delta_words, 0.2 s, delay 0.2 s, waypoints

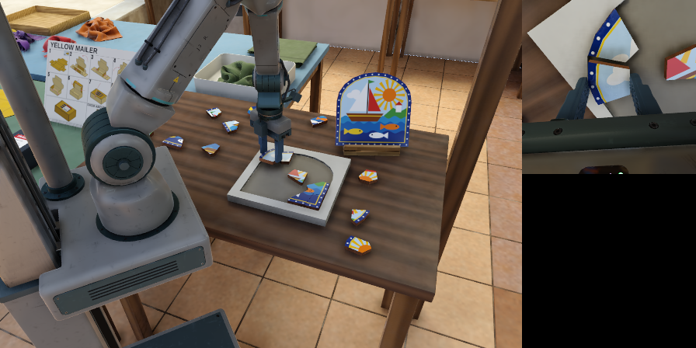R 6 636 901, 0 100 0, 68 0 -74, 49. Base. Camera 690, -2 62 79, 100 3 0

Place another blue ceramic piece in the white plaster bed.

R left 1 down 7 tipaway 0 close 11 B500500500
